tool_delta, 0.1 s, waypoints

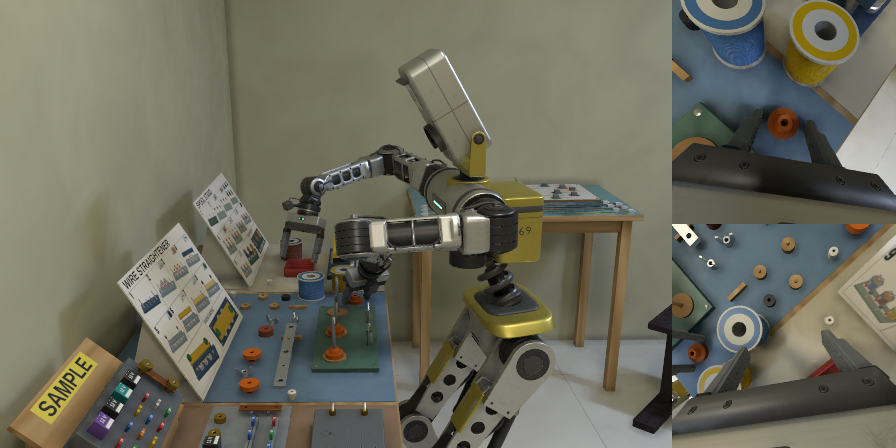R -123 636 1865, -22 91 -36, -85 0 52, 100. L 39 717 1737, -27 82 51, 88 0 47, 59. Base. Camera 733, -1 28 96, 100 2 0

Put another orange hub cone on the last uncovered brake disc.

R500500500499500501500 L500500499500500500474 B500500500
